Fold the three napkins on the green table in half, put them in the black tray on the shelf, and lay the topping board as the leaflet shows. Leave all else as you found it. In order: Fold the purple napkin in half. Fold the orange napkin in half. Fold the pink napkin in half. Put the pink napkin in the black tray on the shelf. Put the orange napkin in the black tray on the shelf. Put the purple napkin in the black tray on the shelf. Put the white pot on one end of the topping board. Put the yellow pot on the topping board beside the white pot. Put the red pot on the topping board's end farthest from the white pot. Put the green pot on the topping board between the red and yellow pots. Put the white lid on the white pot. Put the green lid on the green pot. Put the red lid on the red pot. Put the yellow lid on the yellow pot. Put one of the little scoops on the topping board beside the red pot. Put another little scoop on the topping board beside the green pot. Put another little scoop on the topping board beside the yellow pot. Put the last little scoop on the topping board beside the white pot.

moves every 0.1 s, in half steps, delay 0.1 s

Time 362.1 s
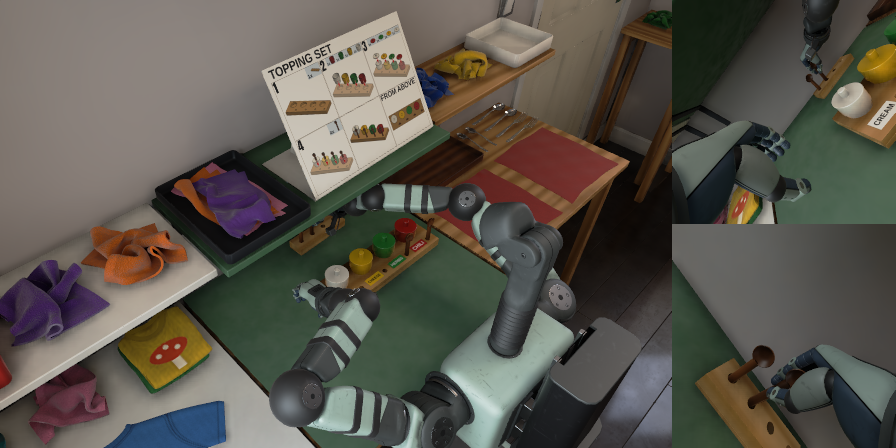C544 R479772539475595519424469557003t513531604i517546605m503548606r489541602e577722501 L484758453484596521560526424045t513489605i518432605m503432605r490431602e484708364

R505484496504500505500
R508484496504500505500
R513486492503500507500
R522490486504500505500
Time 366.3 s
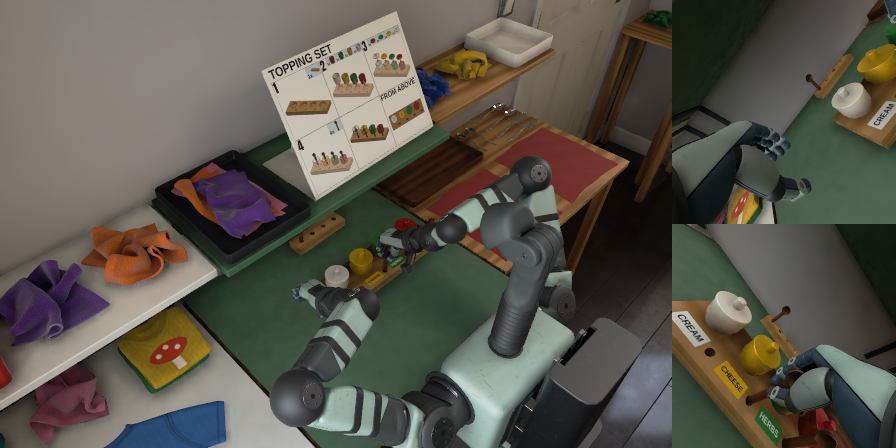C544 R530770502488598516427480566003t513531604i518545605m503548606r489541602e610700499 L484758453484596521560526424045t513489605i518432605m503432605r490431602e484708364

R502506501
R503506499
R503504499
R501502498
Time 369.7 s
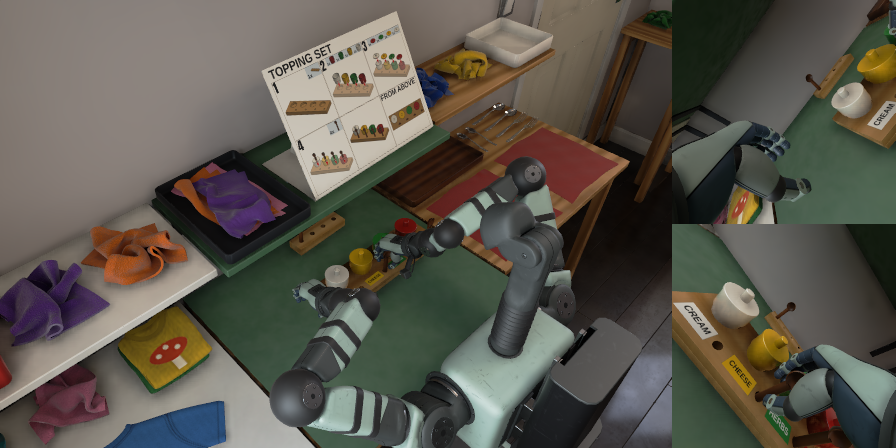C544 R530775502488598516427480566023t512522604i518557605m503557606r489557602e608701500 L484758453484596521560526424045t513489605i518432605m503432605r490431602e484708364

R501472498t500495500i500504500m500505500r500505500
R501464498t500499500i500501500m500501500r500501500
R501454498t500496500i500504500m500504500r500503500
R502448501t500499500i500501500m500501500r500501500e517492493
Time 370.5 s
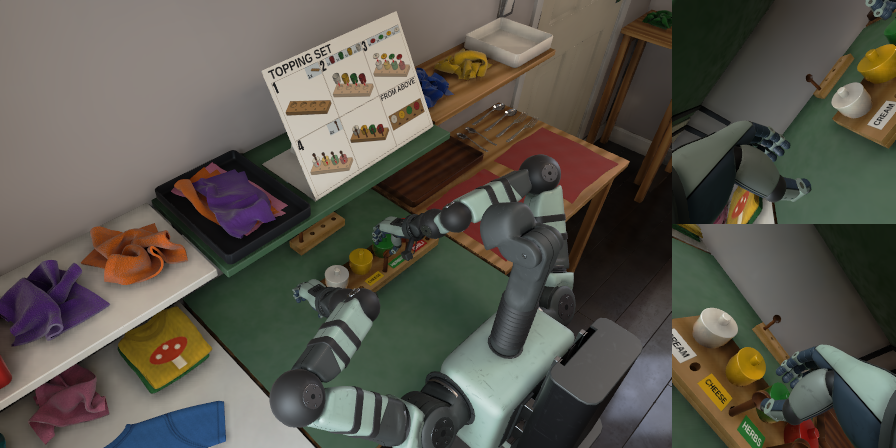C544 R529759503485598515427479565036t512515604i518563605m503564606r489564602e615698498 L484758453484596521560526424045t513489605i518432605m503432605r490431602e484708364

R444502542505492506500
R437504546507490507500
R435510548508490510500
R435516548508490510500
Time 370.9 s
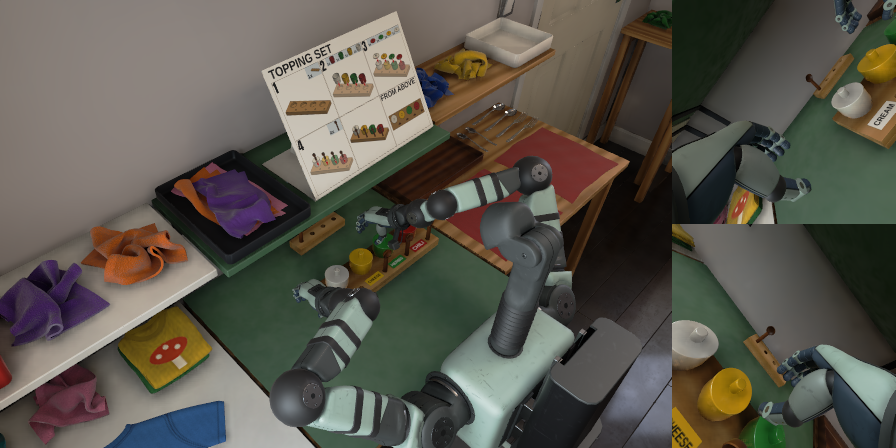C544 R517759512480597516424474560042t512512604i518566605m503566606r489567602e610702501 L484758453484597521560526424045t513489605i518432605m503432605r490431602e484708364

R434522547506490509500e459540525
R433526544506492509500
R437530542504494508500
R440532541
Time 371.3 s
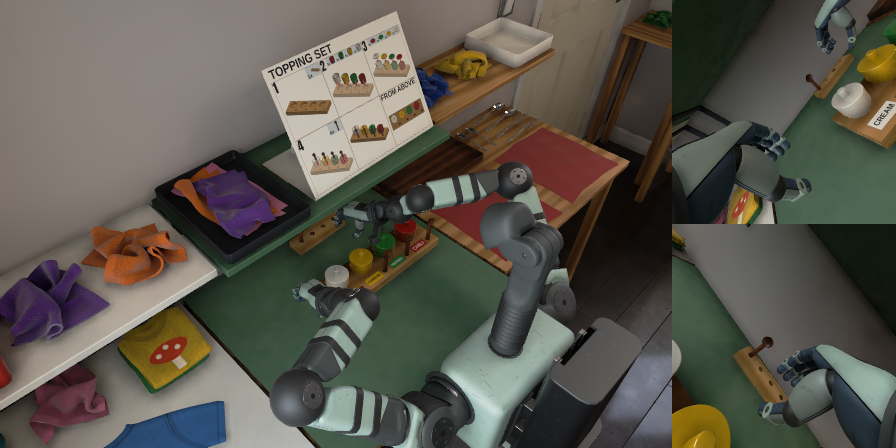C544 R502763522473594519422467553042t512512604i518566605m503567606r489567602e602709506 L484758453484596521560526424045t513489605i518432605m503432605r490431602e484708364

R442532538501498503500
R442530535502498501500
R442526535
R443520533500500500500
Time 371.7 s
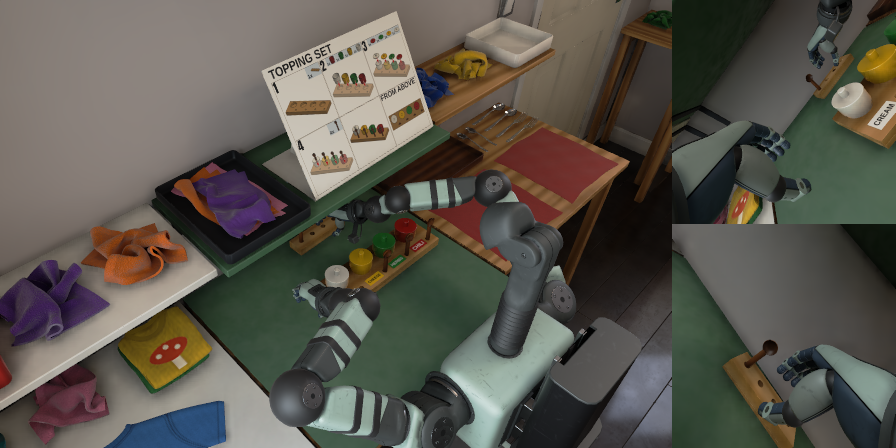C544 R489770530471594519421465551042t512512604i518566605m503567606r489567602e591716506 L484758453484596521560526424045t513489605i518432605m503432605r490431602e484708364

R450516526497500498500
R460512516498500496500t500502500i500499500m500499500r500499500
R470508498
R475506483498500499500t500502500i500498500m500498500r500498500
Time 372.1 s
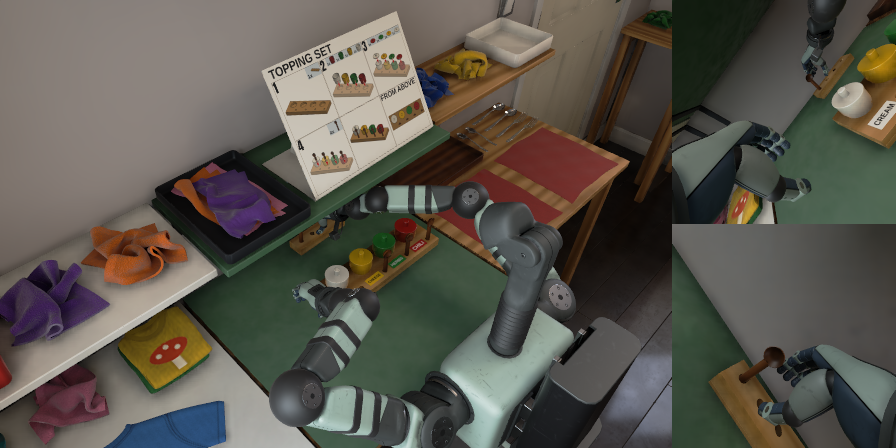C544 R478774536473595518420468551042t512512604i518566605m503566606r489566602e579723503 L484758453484596521560526424045t513489605i518432605m503432605r490431602e484708364

R477506474t500504500
R478504475498500499500t501508499i499495499m500497499
R487502484t500501500i500499500m500499500
hold
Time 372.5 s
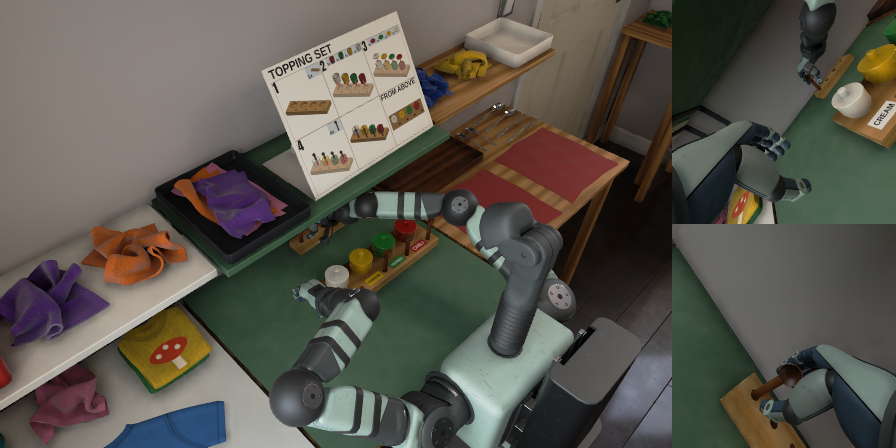C544 R472776532474595517420469551035t513517604i518563605m503564605r489565602e573725499 L484758453484596521560526424045t513489605i518432605m503432605r490431602e484708364

hold
R503498499i500501500
hold
Rt500501500i500498500m500498500r500498500
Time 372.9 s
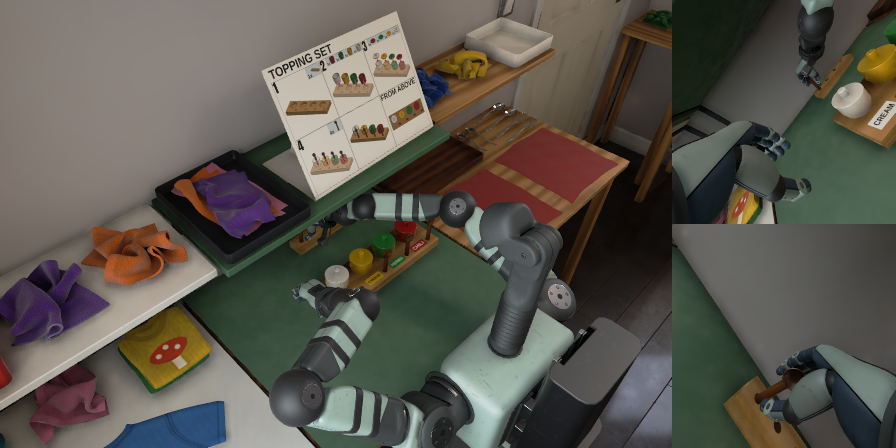C544 R471776531474595517420469552035t512516604i518563605m503564606r489565602e572725498 L484758453484596521560526424045t513489605i518432605m503432605r490431602e484708364

R503500499t500505500i500495500m500495500r500495500
R502500501t500504500i500498500m500498500r500495500
R502500501t500501500i500499500m500499500r500499500
Rt500501500i500498500m500498500r500498500
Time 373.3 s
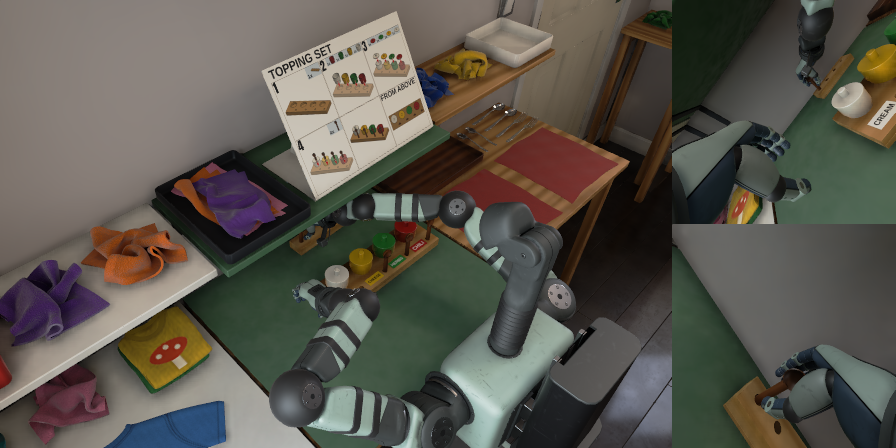C544 R471776531474595517420469551029t513519604i518560605m503561606r489560602e572725498 L484758453484596521560526424045t513489605i518432605m503432605r490431602e484708364

Rt500504499i500496499m500497499
Rt500501500i500499500m500498500
Rt500503500i500498500m500499500
Rt500499500i500501500
hold
Rt500499500i500501500
R504498501
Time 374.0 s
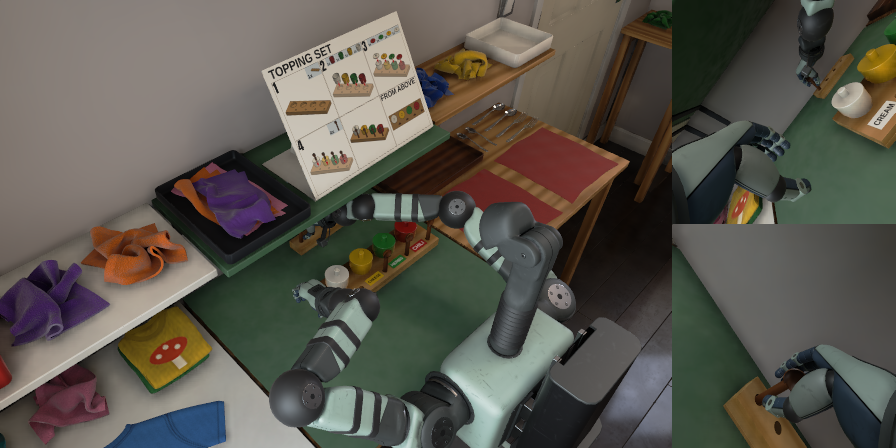C544 R471776531474595517420469551026t513520604i518558605m503558605r489559602e572725498 L484758453484596521560526424045t513489605i518432605m503432605r490431602e484708364

hold
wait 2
Rt500503500i500497500m500496500r500496500
Rt500504500i500496500m500495500r500495500
Rt500504500i500496500m500495500r500495500
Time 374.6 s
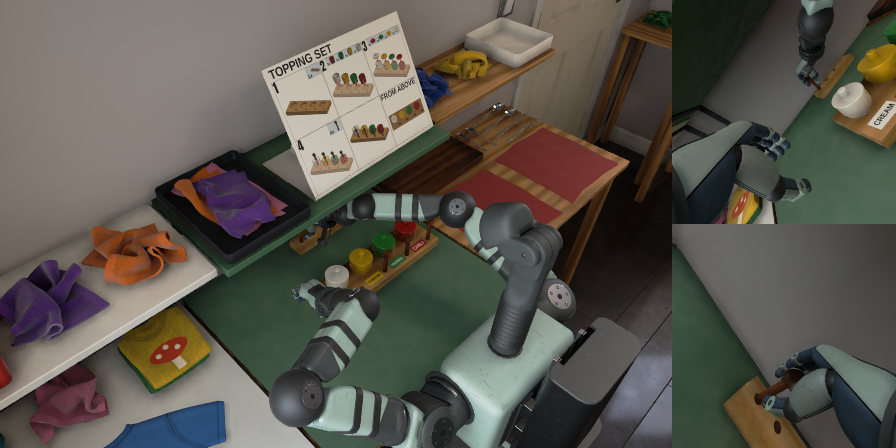C544 R471776531474595517420469551025t513521604i518558605m503558605r489558602e572725498 L484758453484596521560526424045t513489605i518432605m503432605r490431602e484708364

Rt500504500i500496500m500495500r500495500
Rt500503500i500496500m500495500r500495500
Rt500503500i500496500m500494500r500495500
Rt500503500i500495500m500494500r500494500
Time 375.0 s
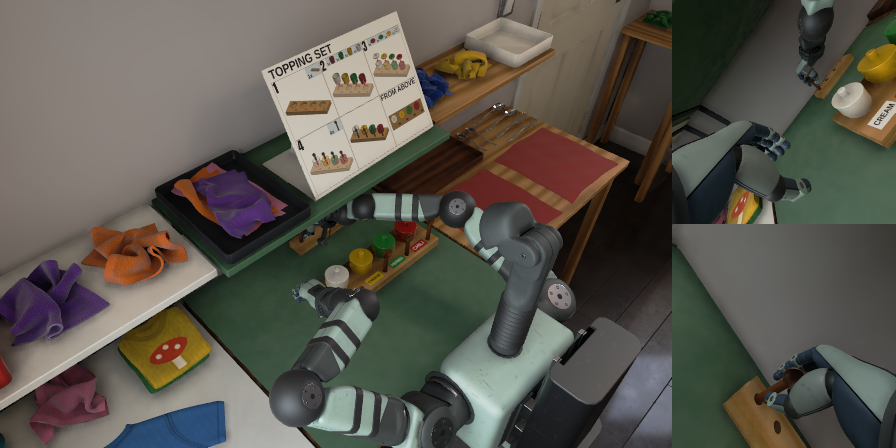C544 R471776531474595517420469551014t513525604i518553605m503551606r489551602e572725498 L484758453484596521560526424045t513489605i518432605m503432605r490431602e484708364

Rt500504500i500495500m500494500r500494500
Rt500504500i500495500m500494499r500494500
Rt500501500i500499500m500499499
Rt500506498i499497499m500499499
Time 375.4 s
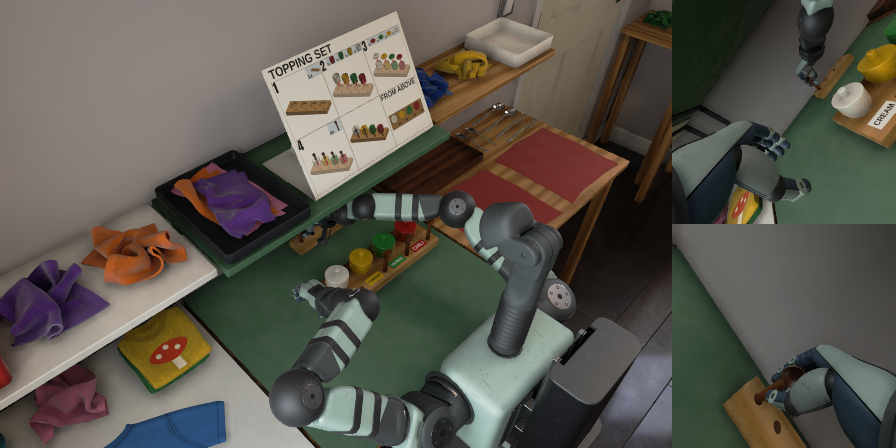C544 R471776531474595517420469551007t513528605i518549606m503545606r489545602e572725498 L484758453484596521560526424045t513489605i518432605m503432605r490431602e484708364

Rt501512496i499495497m500498498
Rt501514495i499493497m500496498
Ri500492497
Ri500491497m501495498r500498500
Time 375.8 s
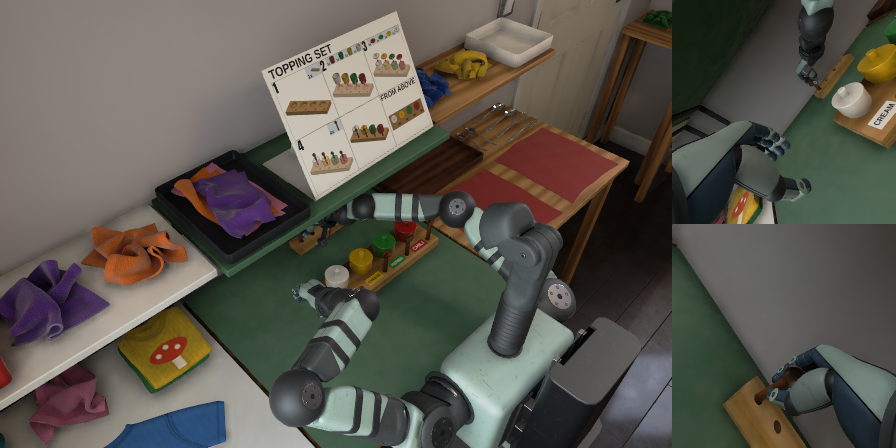C544 R471776531474595517420469551005t513530604i517549605m503545605r489542602e572725498 L484758453484596521560526424045t513489605i518432605m503432605r490431602e484708364

hold
hold
R503490499
R503482499
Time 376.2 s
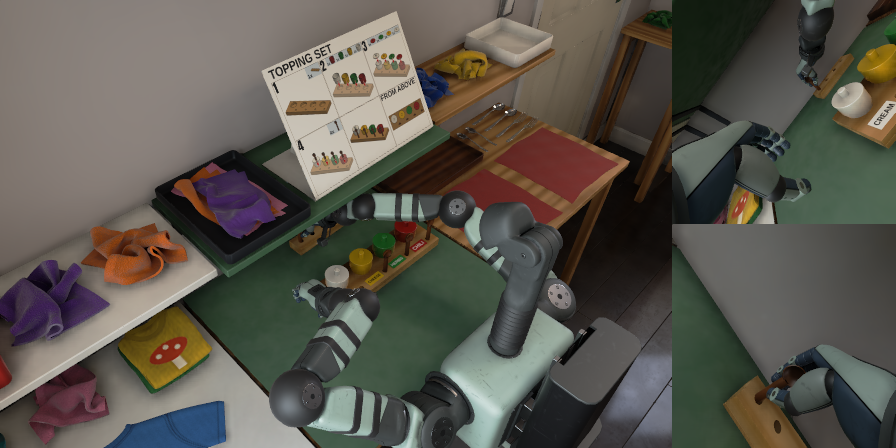C544 R471776531474595517420469551004t513530604i519548605m504544605r489541602e572725498 L484758453484596521560526424045t513489605i518432605m503432605r490431602e484708364

R503478499
R503478499
R504480498503500502500
R504480498504500505500
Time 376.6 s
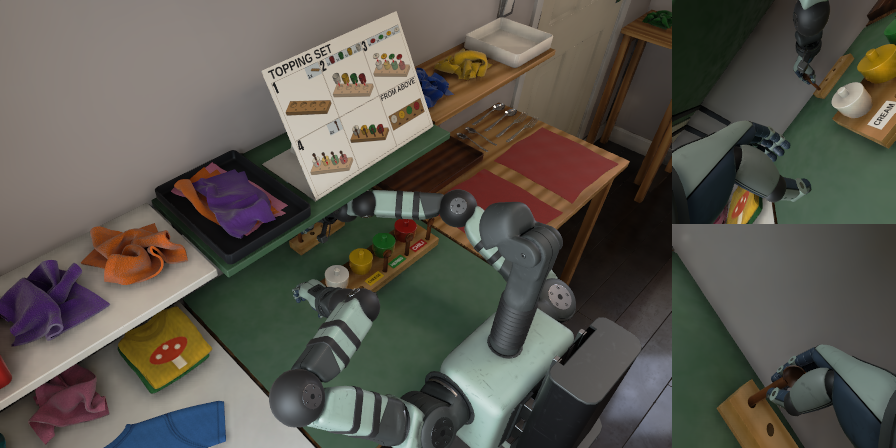C544 R471772531474595517420469551004t513530604i519548605m504544605r489541602e572723497 L484758453484596521560526424045t513489605i518432605m503432605r490431602e484708364

R507482497503500507500e510500510
R508484496503500507500
R511490491504500505500
R517490483504500505500
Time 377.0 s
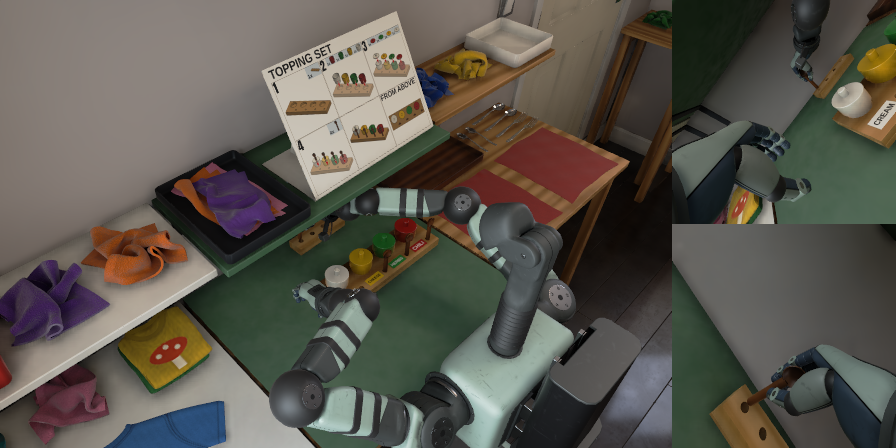C544 R472769531470594519421465551004t513530604i519548605m504544605r489541602e574722499 L484758453484596521560526424045t513489605i518432605m503432605r490431602e484708364

R532488468
R545484456
R549478451
R549476451498502499500
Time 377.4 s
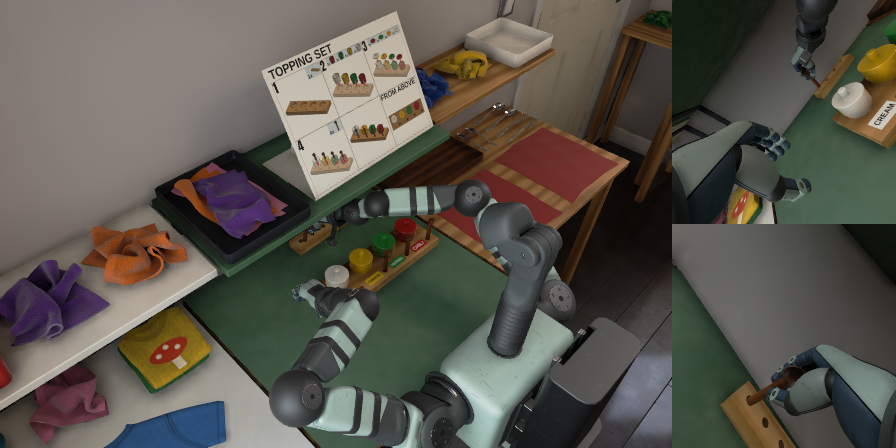C544 R477766525468593521422462550004t513530604i519548605m504544605r489541602e581717501 L484758453484596521560526424045t513489605i518432605m503432605r490431602e484708364

R546474454498502496500
R544474457498502496500e527474497
R542474461498504496500e522478496
R538476463
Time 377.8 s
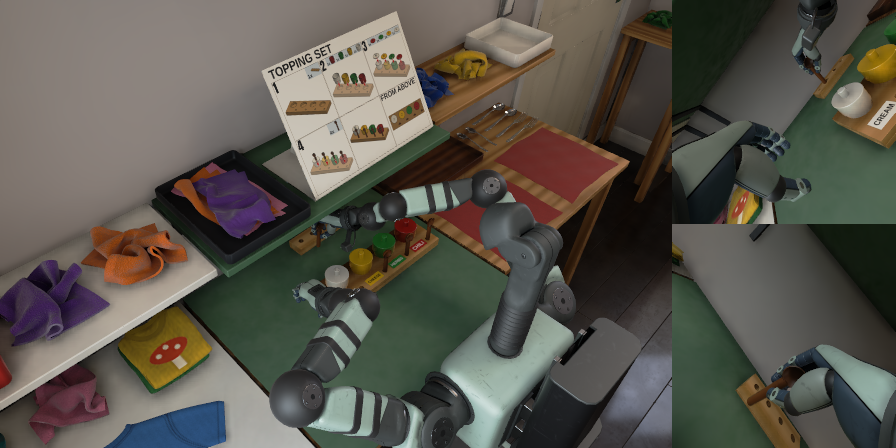C544 R487761515470593520422464551004t513530604i519548605m504544605r489540602e588710500 L484758453484596521560526424045t513489605i518432605m503432605r490431602e484708364

R537480465498502496500
R536482466496502495500
R535484463496504495500
R537488460496504495500
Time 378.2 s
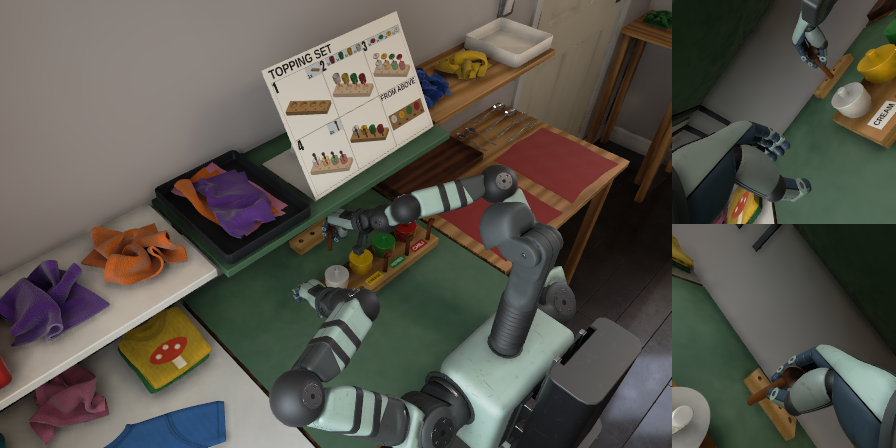C544 R495757508473594519423467554004t513530604i519548605m504544605r489540602e593705498 L484758453484597521560526424045t513489605i518432605m503432605r490431602e484708364

R541496455495504494500
R546502451494504491500
R547508450492504490500
R543512455492504490500
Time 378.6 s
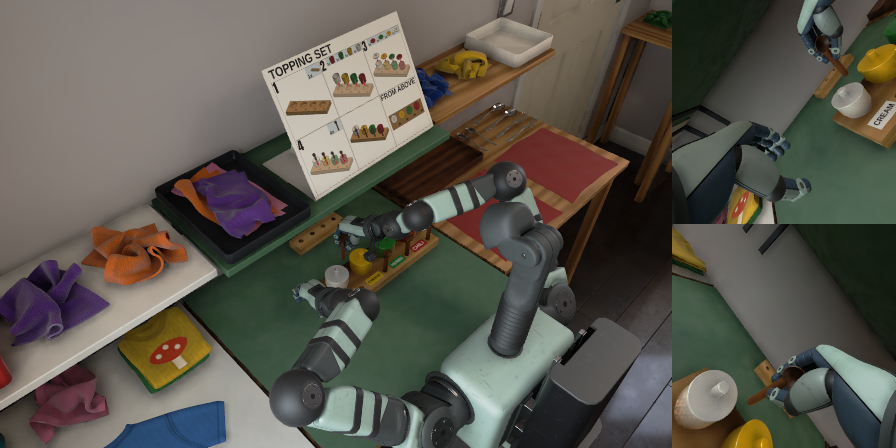C544 R503756498478596517423472557004t513530604i519548605m504544605r489540602e596700495 L484758453484596521560526424045t513489605i518432605m503432605r490431602e484708364

R535514463493504493500e501496496
R528518470495504494500
R523526477496502495500
R518530481498500496500
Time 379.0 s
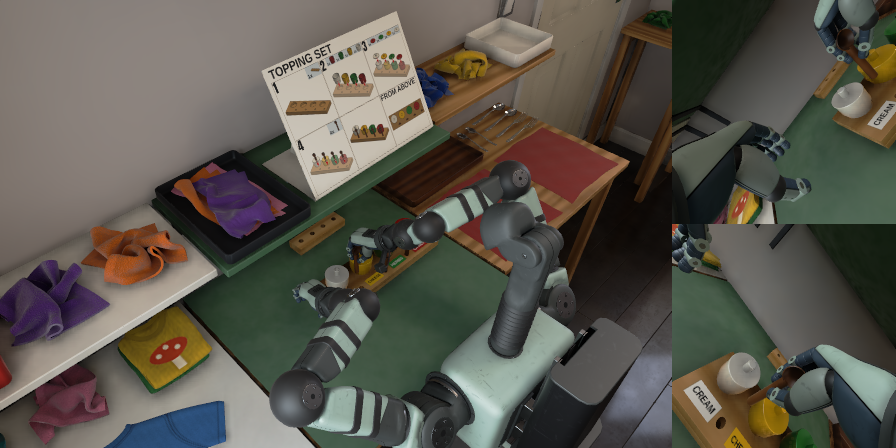C544 R511760490484598513423479561003t513530604i519548605m504544605r489540602e596699493 L484758453484596521560526424045t513489605i518432605m503432605r490431602e484708364

R513534485498500496500
R510534490
R506520495498502499500t502512496i498490496m500497499
R503506499
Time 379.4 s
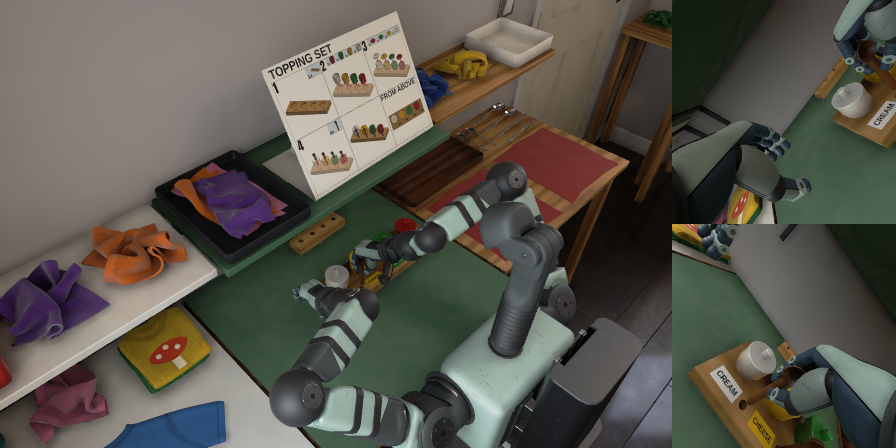C544 R514767487486598511423482561003t513530604i519548605m504544605r489540602e594699493 L484758453484596521560526424045t513489605i518432605m503432605r490431602e484708364

R503500499500500500500
hold
hold
R503500499502500501500
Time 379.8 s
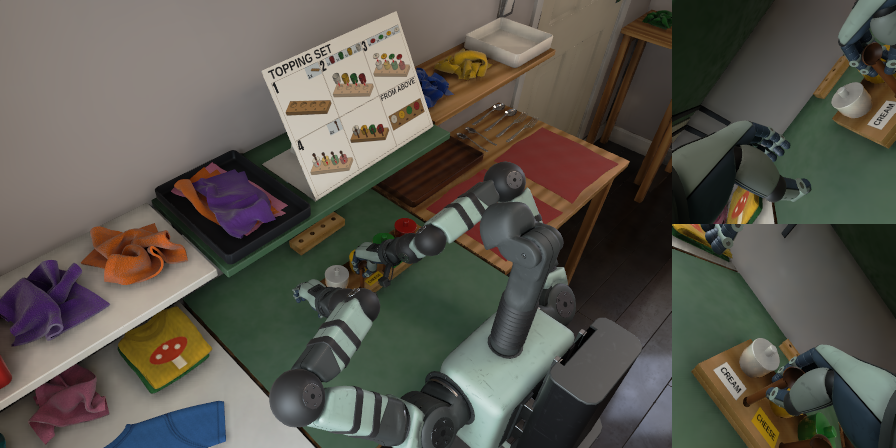C544 R514768487487598511423483562004t514530604i517548605m504544605r489540602e594700493 L484758453484596521560526424045t513489605i518432605m503432605r490431602e484708364

R503502499503500502500
R504504501504500505500
R504506501504500505500
R504506501505500503500t500512496
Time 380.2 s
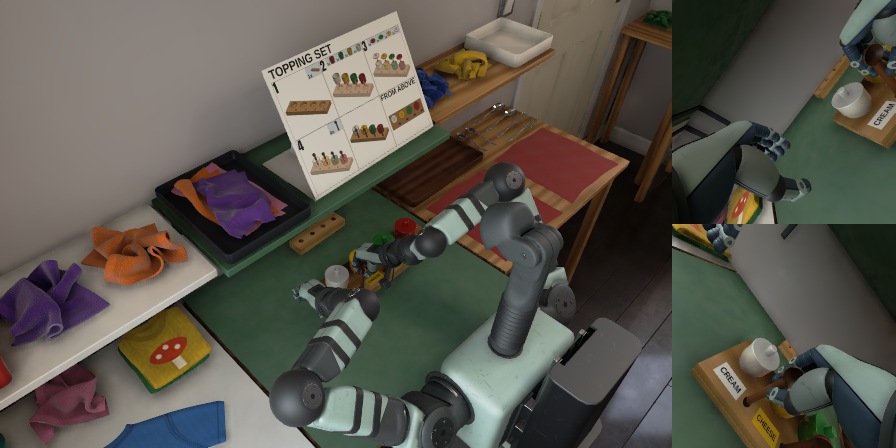C544 R514769487485598513423480561004t514530604i517548605m504544605r489540602e594700493 L484758453484596521560526424045t513489605i518432605m503432605r490431602e484708364

R504506501505500503500
R503502499
hold
hold
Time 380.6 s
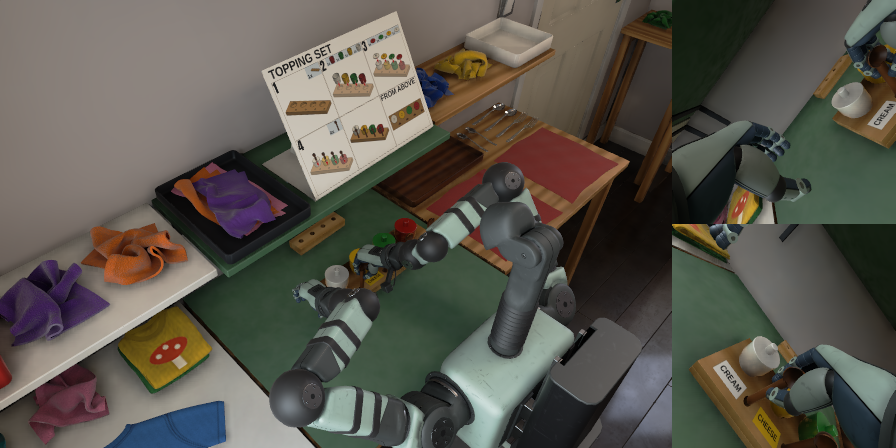C544 R515770487483597516424477561004t514530604i517548605m504544605r489540602e593700493 L484758453484596521560526424045t513489605i518432605m503432605r490431602e484708364

R503502499
R503504499
R503506499
R503506499t499512496
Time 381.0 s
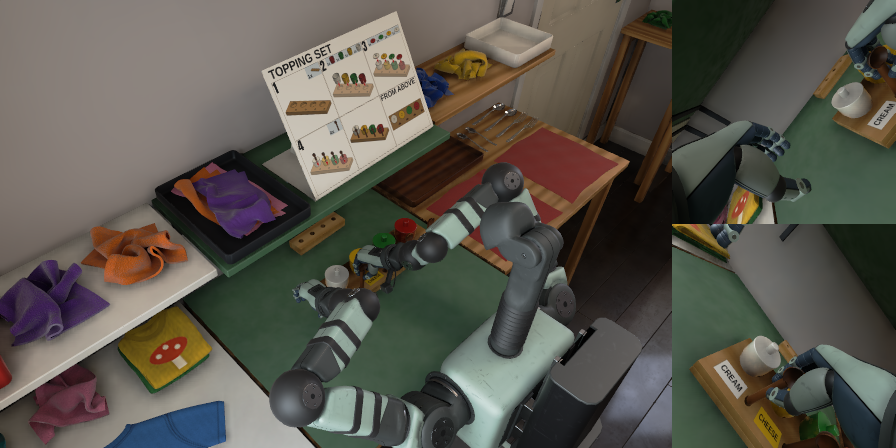C544 R515771487482597516424477561004t514530604i517548605m504544605r489540602e593700493 L484758453484596521560526424045t513489605i518432605m503432605r490431602e484708364

R503506499
R503504499
R503502499
hold
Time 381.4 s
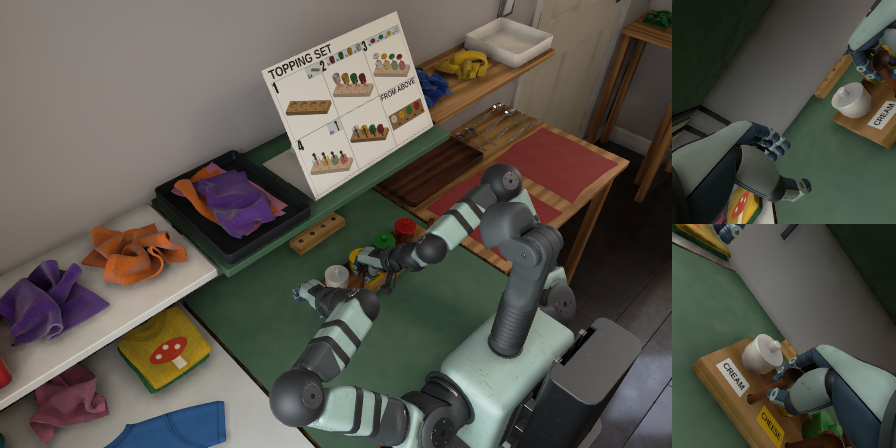C544 R515772487483597515424477561004t513530604i517548605m504544605r489540602e592700493 L484758453484596521560526424045t513489605i518432605m503432605r490431602e484708364

hold
R503502499
R503506499
R501508498
R501508498
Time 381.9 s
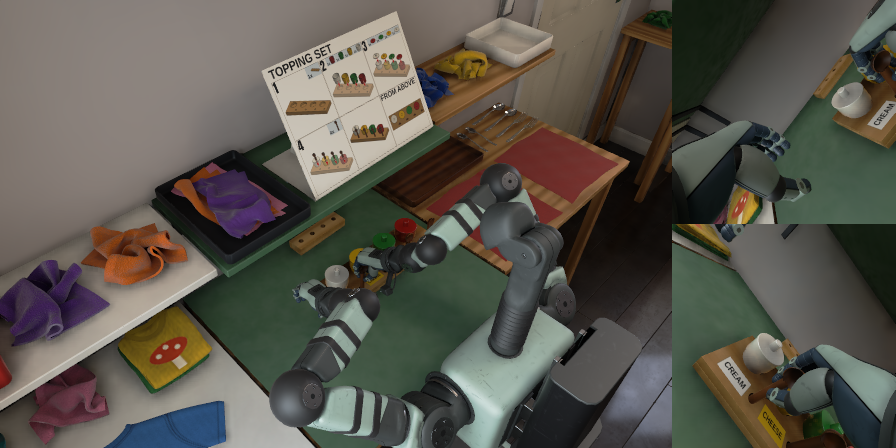C544 R515773487483597515424477561004t513530604i517548605m504544605r489540602e592701493 L484758453484596521560526424045t513489605i518432605m503432605r490431602e484708364

R503508499
R503508499
hold
hold
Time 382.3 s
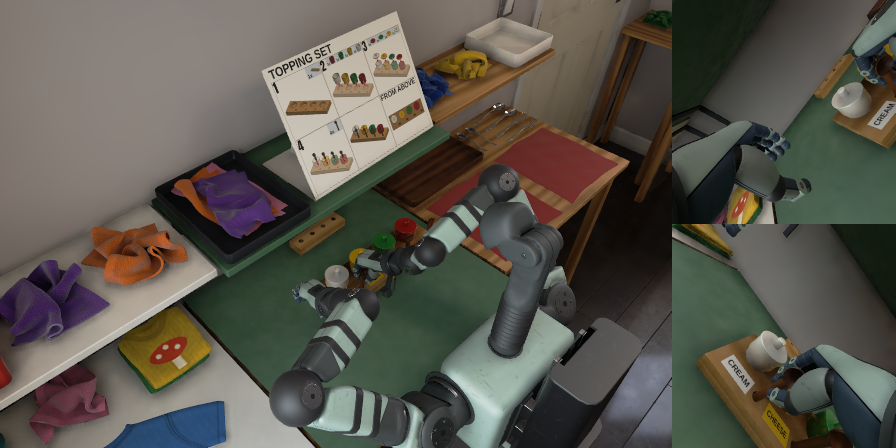C544 R515775487482597516424477561004t513530604i517548605m504544605r489540602e591701493 L484758453484596521560526424045t513489605i518432605m503432605r490431602e484708364

R502500501
Rt499509497i500493498m500498499
Rt500503499i500498499m500499500
Rt500499500i500501500m500501500
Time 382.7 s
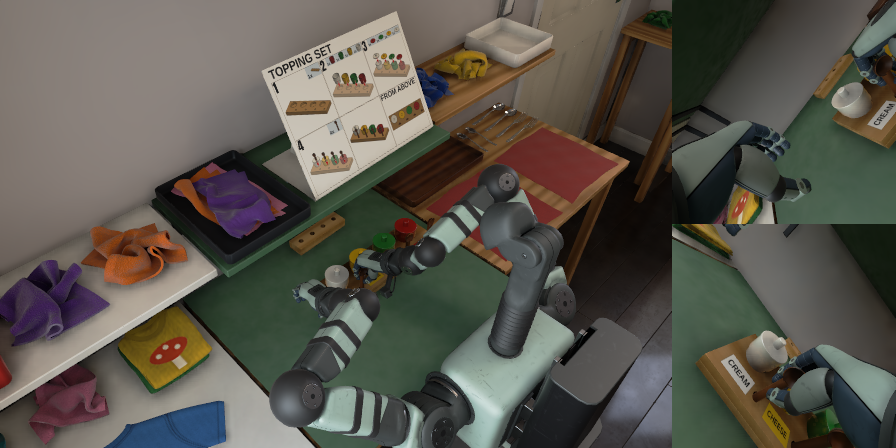C544 R514775487482597516424477561004t513530604i517548605m504544605r489540602e591701493 L484758453484596521560526424045t513489605i518432605m503432605r490431602e484708364

Rr500501500
Rt500499500i500501500m500501500r500502500
Rt500499500m500501500
R503498499t500497500i500503500m500504500r500504500
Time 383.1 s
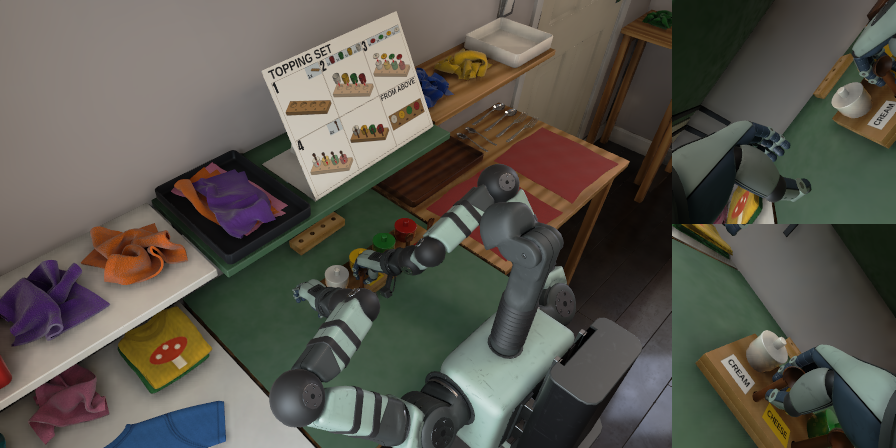C544 R515775487483597515424477561007t513528604i517550605m503545606r489541602e591701493 L484758453484596521560526424045t513489605i518432605m503432605r490431602e484708364

Rt500493500i500507500m500510500r500507500
Rt500493500m500511500r500511500
Rt500496500i500504500r501508499
Rt499500500i500501500r500508500
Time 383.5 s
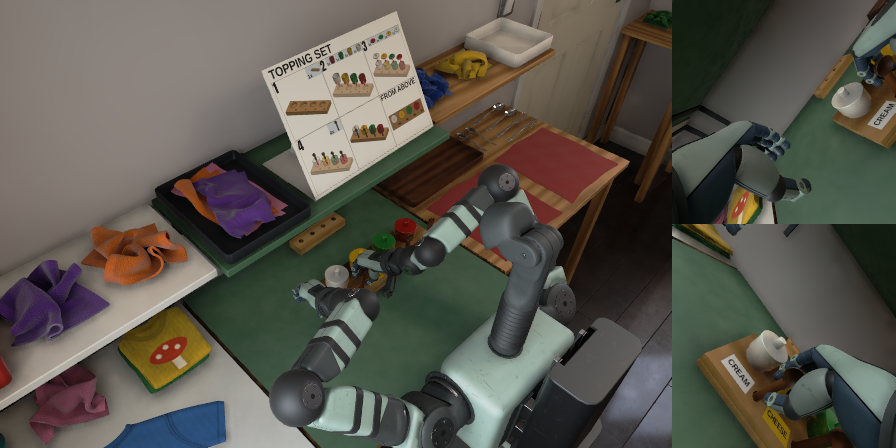C544 R515775487483597515424477561020t513522604i517556605m503553605r489548602e591701493 L484758453484596521560526424045t513489605i518432605m503432605r490431602e484708364

Rt500501500r500506500
hold
Rr500502500
hold
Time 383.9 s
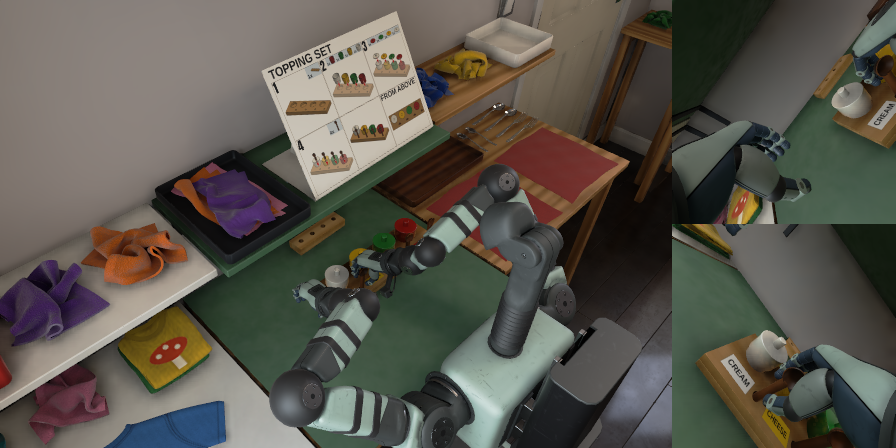C544 R515775487483597515424477561023t513522604i517557605m503557606r489557602e591701493 L484758453484596521560526424045t513489605i518432605m503432605r490431602e484708364

hold
R503492499t500498500i500502500m500502500r500502500 L504496498t500501500i500499500m500499500r500499500
R503482499 L505494496t500502500i500498500m500498500
R503470499t500495500i500505500m500505500r500505500 L507492493t500503500i500497500m500497500r500498500
R503464499t500498500i500501500m500501500r500501500e514494500 L508492488t500502500i500498500m500499500
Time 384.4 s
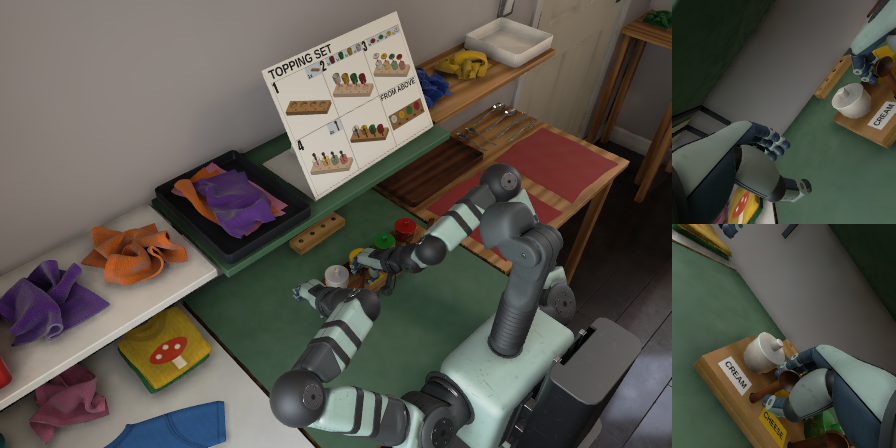C544 R515772487483597515424477561026t513520604i517559605m503559606r489559602e592701493 L485758452484596521560526424047t513490605i518431605m503431605r490430602e484708364

R503456499t500496500i500504500m500504500r500504500 L509490487t500504500i500496500m500496500r500496500
R503448499t500499500i500501500m500501500r500501500 L511488488t500502500i500498500m500498500r500498500
R504444498t500495500i500504500m500505500r500505500 L512486486t500505500i500495500m500495500r500495500
R511446498t500498500i500501500m500501500r500501500 L514484483t500502500i500498500m500498500r500498500
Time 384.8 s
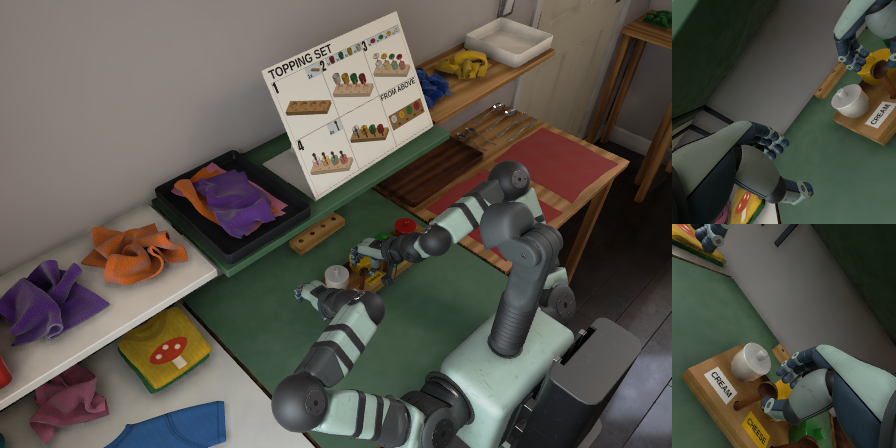C544 R515763487482597515424477561032t513517604i517562605m503562606r489562602e596698492 L486756450484596521560526424053t513493605i518428605m503428605r490427602e485707361

R524452497t500495500i500504500m500504500r500504500 L514484483t500505500i500495500m500495500r500495500
R537458496501498503500t500499501i500501500m500501500r500501500 L514484483t500503500i500498500m500498500r500498500
R548466497t500496501i500504500m500504500r500504500 L512486482t500506500i500495500m500495500r500495500
R556472497499498502500t500499500i500501500m500501500r500501500 L513486485t500503500i500498500m500497500r500497500
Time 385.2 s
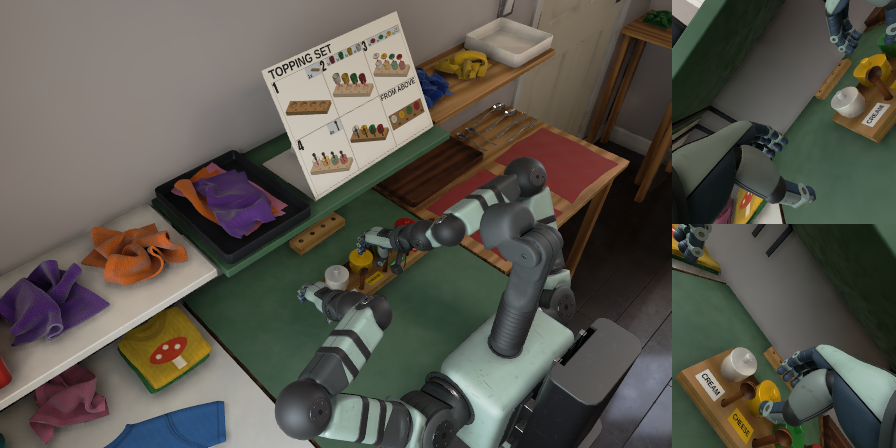C544 R520753487481597516424476560039t512513605i517565605m503565606r489566602e604694491 L489752446484596521560526424062t513498605i518423606m503423605r490423602e487707358

R557476498t500496500i500504500m500504500r500504500 L512486486t500505500i500495500m500494500r500494500
R557480498500498500500t500499500i500501500m500500499r500501500e553504515 L511488488i500497500m500497500r500497500
R556484497500496500500t500496500i500504500m500504500r500504500 L509488487t500505500i500494500m500495500r500495500
R556488500t500499500i500501500m500501500r500501500 L508488488i500497500m500497500r500497500
